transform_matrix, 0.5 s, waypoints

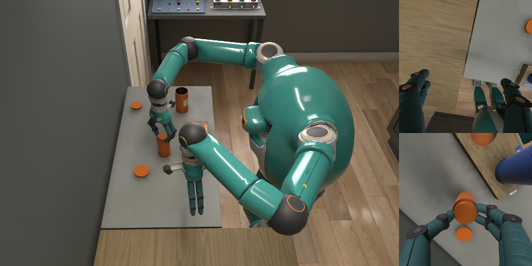R 482 -109 110, -2 -2 -100, -73 68 0, 35, tips 0 -27 145, 12 26 147, -12 24 146. L 420 255 228, 0 0 -100, 0 -100 0, 126, tips 0 75 145, 12 -74 147, -12 -74 147. Base. Camera 521 887 1119, -13 -69 -71, -98 17 1
right matrix: -0.679 -0.734 -0.016 0.482 -0.733 0.679 -0.022 -0.109 0.027 -0.003 -1.000 0.110; gripper: 0.035; thumb: 0.000 -0.027 0.145; index: 0.012 0.026 0.147; middle: -0.012 0.024 0.146
left matrix: 1.000 0.000 0.000 0.420 0.000 -1.000 0.001 0.255 0.000 -0.001 -1.000 0.228; gripper: 0.126; thumb: 0.000 0.075 0.145; index: 0.012 -0.074 0.147; middle: -0.012 -0.074 0.147
base: 0.000 0.000 0.000

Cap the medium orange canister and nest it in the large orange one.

right matrix: -0.679 -0.734 -0.016 0.482 -0.733 0.680 -0.022 -0.109 0.027 -0.004 -1.000 0.110; gripper: 0.044; thumb: 0.000 -0.032 0.145; index: 0.012 0.031 0.147; middle: -0.012 0.029 0.146
left matrix: 1.000 0.001 -0.001 0.420 0.001 -1.000 0.001 0.254 -0.001 -0.001 -1.000 0.228
